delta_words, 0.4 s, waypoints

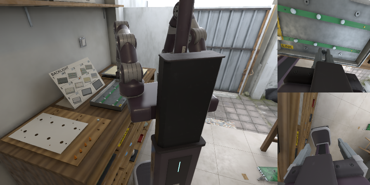R 194 485 997, 0 100 0, 98 0 19, 94. L -141 543 1076, 0 100 -2, 31 2 95, 15. Base. Camera 637, -1 50 87, 100 1 0

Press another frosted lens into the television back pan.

R right 0 tipaway 0 L right 49 down 12 away 118 tipaway 1 close 15 B500500500
